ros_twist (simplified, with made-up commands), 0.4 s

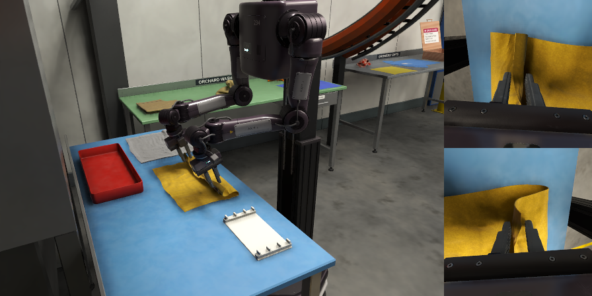R 368 -181 53, -31 0 -95, -95 1 31, 22. L 362 88 52, -31 0 -95, 95 -1 -31, 22. Base. Camera 857 1140 677, -42 -82 -39, -89 46 -3

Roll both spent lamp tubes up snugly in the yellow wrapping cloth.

right_twist: {linear: {x: 0.007, y: 0.022, z: 0.033}, angular: {x: -0.01, y: -0.40, z: 0.00}}
right_gripper: {position: 0.022}
left_twist: {linear: {x: 0.029, y: -0.020, z: 0.032}, angular: {x: -0.01, y: -0.41, z: 0.00}}
left_gripper: {position: 0.022}
cmd_vel: {linear: {x: 0.000, y: 0.000}, angular: {z: 0.000}}
